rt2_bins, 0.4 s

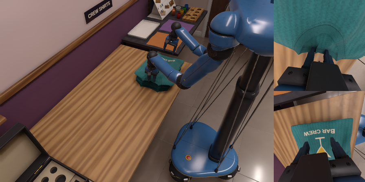R 482 -300 173, 17 0 -98, -98 0 -17, 70. L 508 -16 73, 0 0 -100, -100 -1 0, 32. Base. Camera 36 1091 1144, 34 -62 -70, -89 -45 -3

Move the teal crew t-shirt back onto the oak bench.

0 128 128 128 128 128 128 65 128 128 128 128 128 128 177 128 128 128
